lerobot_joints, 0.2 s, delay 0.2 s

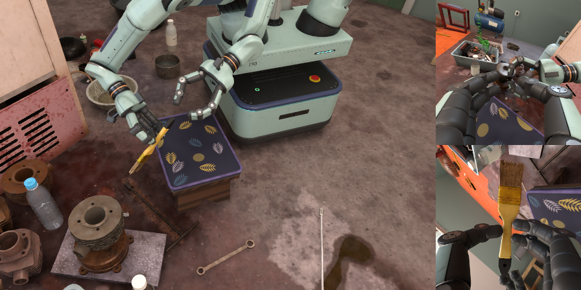R joints 32 52 -59 107 54 117 22, 430 -598 354, 78 37 -50, -62 48 -62, 15, tips 0 -21 159, 15 16 159, -15 16 160. L joints -75 70 -17 101 164 46 -69, 399 -494 443, 39 -84 -38, -78 -52 34, 36, tips 0 30 176, 15 -28 178, -15 -28 178. Torso joints 8. Camera 1142 -688 1090, -64 26 -73, 33 94 4
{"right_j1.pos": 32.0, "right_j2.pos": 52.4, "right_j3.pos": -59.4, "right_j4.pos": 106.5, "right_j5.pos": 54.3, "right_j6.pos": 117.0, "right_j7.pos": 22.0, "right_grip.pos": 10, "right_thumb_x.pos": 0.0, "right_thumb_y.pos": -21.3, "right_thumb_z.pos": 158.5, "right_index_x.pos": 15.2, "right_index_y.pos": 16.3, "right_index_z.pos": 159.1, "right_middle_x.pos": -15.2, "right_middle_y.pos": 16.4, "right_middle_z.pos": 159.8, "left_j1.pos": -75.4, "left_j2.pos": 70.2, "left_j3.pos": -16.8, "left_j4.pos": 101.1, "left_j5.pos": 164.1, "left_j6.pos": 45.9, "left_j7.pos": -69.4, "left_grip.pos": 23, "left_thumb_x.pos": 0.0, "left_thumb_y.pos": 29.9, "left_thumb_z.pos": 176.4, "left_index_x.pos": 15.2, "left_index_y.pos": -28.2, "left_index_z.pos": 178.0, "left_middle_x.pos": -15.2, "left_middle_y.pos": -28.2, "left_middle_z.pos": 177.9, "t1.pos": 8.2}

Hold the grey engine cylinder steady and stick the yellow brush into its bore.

{"right_j1.pos": 31.9, "right_j2.pos": 52.2, "right_j3.pos": -59.5, "right_j4.pos": 106.6, "right_j5.pos": 54.2, "right_j6.pos": 117.0, "right_j7.pos": 22.1, "right_grip.pos": 0, "right_thumb_x.pos": 0.0, "right_thumb_y.pos": -10.7, "right_thumb_z.pos": 152.5, "right_index_x.pos": 15.2, "right_index_y.pos": 6.5, "right_index_z.pos": 154.1, "right_middle_x.pos": -15.2, "right_middle_y.pos": 7.1, "right_middle_z.pos": 154.5, "left_j1.pos": -79.2, "left_j2.pos": 74.1, "left_j3.pos": -21.6, "left_j4.pos": 97.0, "left_j5.pos": 163.7, "left_j6.pos": 43.9, "left_j7.pos": -63.2, "left_grip.pos": 19, "left_thumb_x.pos": 0.0, "left_thumb_y.pos": 25.4, "left_thumb_z.pos": 176.3, "left_index_x.pos": 15.2, "left_index_y.pos": -23.8, "left_index_z.pos": 177.8, "left_middle_x.pos": -15.2, "left_middle_y.pos": -23.8, "left_middle_z.pos": 177.8, "t1.pos": 6.7}
